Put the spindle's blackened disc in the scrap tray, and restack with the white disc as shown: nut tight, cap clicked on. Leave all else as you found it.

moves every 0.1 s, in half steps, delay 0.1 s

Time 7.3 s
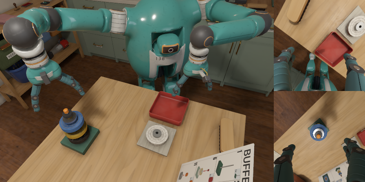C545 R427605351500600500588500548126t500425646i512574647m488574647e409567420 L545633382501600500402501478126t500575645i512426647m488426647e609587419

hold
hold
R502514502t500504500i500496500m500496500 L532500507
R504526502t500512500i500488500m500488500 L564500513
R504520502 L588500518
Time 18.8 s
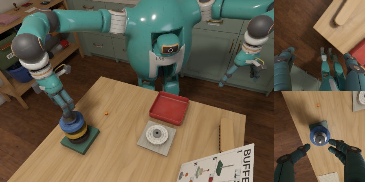C545 R425616353500600500580500440048t500467645i512532646m488532647e405570424 L595633392501600500402501478126t500575645i512426647m488426647e645588445

hold
hold
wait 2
R502524500
R502548500
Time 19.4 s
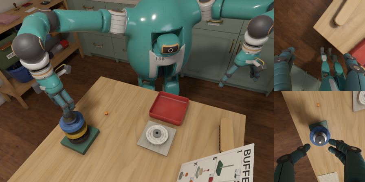C545 R425618352500600500580500441048t500467645i512532646m488532647e405570424 L595633392501600500402501478126t500575645i512426647m488426647e645588445

R500548500
R500532500
R500516500500500500500
hold
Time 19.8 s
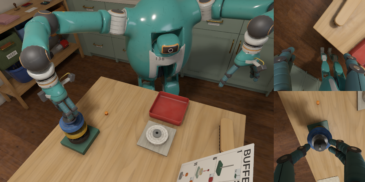C545 R425626353500600500580500441048t500467645i512532646m488532647e404572424 L595633392501600500402501478126t500575645i512426647m488426647e645588445

hold
R500500500500498500500t500504500i500496500m500496500
R500500500500492500500t500512500i500488500m500488500
R500500500500482500500m500488500
R500500500500456500500t500512500i500488500m500488500
